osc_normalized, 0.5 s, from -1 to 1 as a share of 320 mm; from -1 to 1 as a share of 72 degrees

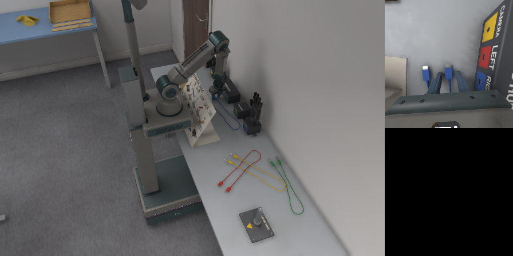R 444 183 16, -3 18 -98, 99 17 0, 34. Base. Camera -239 -1377 1465, 21 66 -72, 95 -32 -2

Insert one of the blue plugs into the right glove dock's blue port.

[0.000, 0.000, -0.007, 0.000, 0.000, 0.000, 0.99, 0.000, 0.000, 0.000]
